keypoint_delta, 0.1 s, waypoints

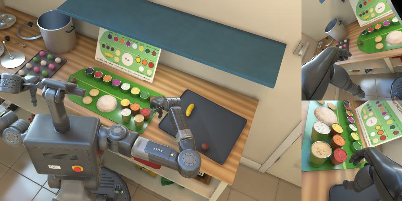R 63 1216 835, -1 100 1, -49 -2 87, 52, tips 15 13 124, 23 80 125, 6 80 125, -10 40 66, -22 39 60. L -490 982 764, 0 100 0, -5 0 -100, 96, tips 15 12 123, 21 -106 124, 4 -106 125, -13 -107 122, -28 -104 102. Base. Camera 1307, 2 80 60, 100 -3 0

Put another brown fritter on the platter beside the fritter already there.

R571509457505499503499499500t500500500i500500500m500500500r500501499l500501499 L500500501 B500500500
